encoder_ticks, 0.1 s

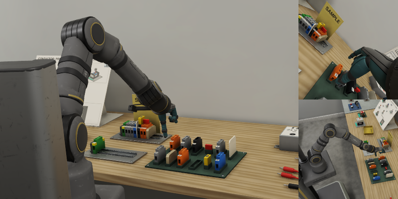R joints 0 35 -18 102 -34 -11 42, 611 -129 90, 26 -7 -96, 93 -24 27, 49, tips 13 -3 105, 13 81 105, 5 37 62. Torso joints 500. Base. Camera -842 -444 555, 94 25 -24, 24 -97 -7
2044,2443,1845,3213,1663,1925,2522,49,13,-3,105,13,81,105,5,37,62,500,0,0,2048

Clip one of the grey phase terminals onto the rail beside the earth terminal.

2173,2486,1921,3162,1577,1907,2542,49,13,-3,105,12,82,105,5,37,61,500,0,0,2048
